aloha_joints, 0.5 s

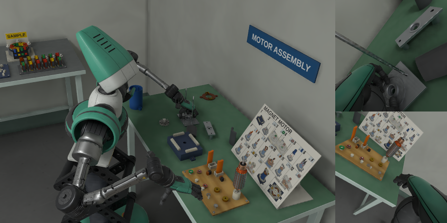R joints -11 66 46 118 88 -85 -13, 409 -410 169, 1 1 -100, 90 43 1, 96, tips 16 -23 118, 21 116 118, 4 117 119, -12 117 116, -28 113 96. L joints 107 95 -118 132 -141 63 -115, 417 374 6, -3 11 -99, -97 -26 0, 17, tips 17 -25 106, 17 -71 108, 6 -45 66, -10 -42 58, -21 -41 53. Torso joints 231. Base. Camera 414 -1354 1161, -6 84 -54, 100 9 3
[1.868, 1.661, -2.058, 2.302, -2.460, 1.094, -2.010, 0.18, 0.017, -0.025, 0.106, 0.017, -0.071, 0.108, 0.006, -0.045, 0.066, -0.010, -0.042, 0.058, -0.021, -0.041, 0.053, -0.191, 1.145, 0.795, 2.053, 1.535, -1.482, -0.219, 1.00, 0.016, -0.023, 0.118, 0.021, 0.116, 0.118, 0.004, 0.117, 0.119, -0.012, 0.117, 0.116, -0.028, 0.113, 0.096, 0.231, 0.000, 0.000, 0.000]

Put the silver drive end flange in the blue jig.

[1.876, 1.668, -2.038, 2.311, -2.436, 1.111, -2.028, 0.02, 0.018, -0.047, 0.096, 0.021, -0.048, 0.096, 0.006, -0.045, 0.064, -0.010, -0.043, 0.057, -0.021, -0.041, 0.052, -0.191, 1.143, 0.796, 2.053, 1.535, -1.483, -0.220, 1.00, 0.015, -0.023, 0.118, 0.021, 0.116, 0.118, 0.004, 0.117, 0.119, -0.012, 0.117, 0.115, -0.029, 0.114, 0.096, 0.231, 0.000, 0.000, 0.000]
